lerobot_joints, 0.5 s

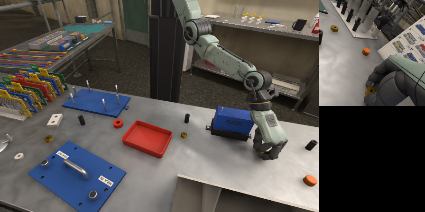R joints -43 38 44 -13 -47 22, 626 496 19, 0 0 -100, 89 47 0, 16, tips 18 37 148, 31 72 150, 7 73 150, -13 52 67. Torso joints 715. Camera 1079 192 518, -77 -16 -62, -21 98 2
{"j1.pos": -43.5, "j2.pos": 38.3, "j3.pos": 43.7, "j4.pos": -13.2, "j5.pos": -46.7, "j6.pos": 21.7, "grip.pos": 14, "thumb_x.pos": 18.5, "thumb_y.pos": 37.2, "thumb_z.pos": 148.5, "index_x.pos": 30.5, "index_y.pos": 71.5, "index_z.pos": 150.0, "middle_x.pos": 7.3, "middle_y.pos": 72.6, "middle_z.pos": 149.8, "ring_x.pos": -13.3, "ring_y.pos": 52.0, "ring_z.pos": 67.3, "t1.pos": 714.8}

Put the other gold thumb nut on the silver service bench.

{"j1.pos": -43.5, "j2.pos": 38.3, "j3.pos": 43.7, "j4.pos": -13.2, "j5.pos": -46.7, "j6.pos": 21.7, "grip.pos": 18, "thumb_x.pos": 18.2, "thumb_y.pos": 33.7, "thumb_z.pos": 148.8, "index_x.pos": 30.7, "index_y.pos": 75.3, "index_z.pos": 150.0, "middle_x.pos": 7.3, "middle_y.pos": 76.5, "middle_z.pos": 150.1, "ring_x.pos": -13.3, "ring_y.pos": 51.6, "ring_z.pos": 68.0, "t1.pos": 714.7}
